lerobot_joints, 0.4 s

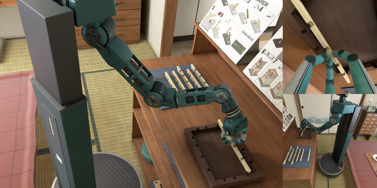R joints 57 37 76 -17 -70 -145, 389 -497 826, 17 -8 -98, -2 100 -8, 3, tips 0 -6 151, 14 8 152, -5 3 152. Torso joints 593. Base. Camera -449 -806 1724, 53 56 -64, 75 -66 4
{"j1.pos": 56.6, "j2.pos": 37.2, "j3.pos": 75.7, "j4.pos": -16.5, "j5.pos": -70.2, "j6.pos": -145.3, "grip.pos": 2, "thumb_x.pos": 0.0, "thumb_y.pos": -6.2, "thumb_z.pos": 151.3, "index_x.pos": 14.3, "index_y.pos": 8.2, "index_z.pos": 152.0, "middle_x.pos": -5.2, "middle_y.pos": 3.0, "middle_z.pos": 151.8, "t1.pos": 593.2, "forward.pos": 0.0, "left.pos": 0.0, "turn_left.pos": 0.0}

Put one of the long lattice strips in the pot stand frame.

{"j1.pos": 56.5, "j2.pos": 38.0, "j3.pos": 74.1, "j4.pos": -16.8, "j5.pos": -70.3, "j6.pos": -145.4, "grip.pos": 15, "thumb_x.pos": 0.0, "thumb_y.pos": 15.8, "thumb_z.pos": 137.1, "index_x.pos": -14.9, "index_y.pos": -8.7, "index_z.pos": 130.0, "middle_x.pos": 22.2, "middle_y.pos": -12.7, "middle_z.pos": 127.6, "t1.pos": 593.3, "forward.pos": 0.0, "left.pos": 0.0, "turn_left.pos": 0.0}
